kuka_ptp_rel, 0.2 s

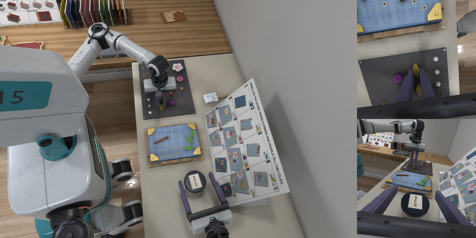R joints 81 76 -88 101 -20 60 -87, 438 -186 96, 7 95 -31, 100 -7 0, 105. L joints 100 49 -92 108 -82 93 -42, 434 214 21, 0 -1 -100, -98 20 0, 16. Torso joints 207. Base. Camera 284 -343 898, 20 45 -87, 94 -35 3

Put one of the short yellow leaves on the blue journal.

L: PTP_REL {A1 0.62, A2 -0.11, A3 0.45, A4 -0.19, A5 0.66, A6 0.75, A7 0.00}
L: GRIP(10.6)
